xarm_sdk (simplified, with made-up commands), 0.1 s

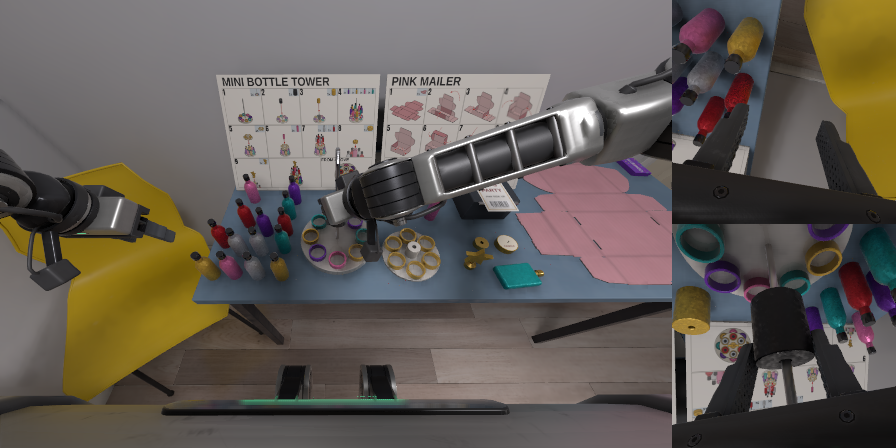R 427 -5 143, 58 29 -76, -45 89 0, 47. L 345 341 152, 34 0 -94, 0 100 0, 60. Base. Head 0 53. Camera 114 0 489, 61 0 -80, 0 -100 0
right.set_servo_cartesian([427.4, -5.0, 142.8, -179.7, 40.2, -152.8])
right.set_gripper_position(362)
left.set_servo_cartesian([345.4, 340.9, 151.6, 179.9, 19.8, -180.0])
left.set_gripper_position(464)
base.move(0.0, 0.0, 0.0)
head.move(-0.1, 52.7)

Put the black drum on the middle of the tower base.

right.set_servo_cartesian([426.4, -5.0, 105.8, -179.7, 40.2, -152.8])
right.set_gripper_position(286)
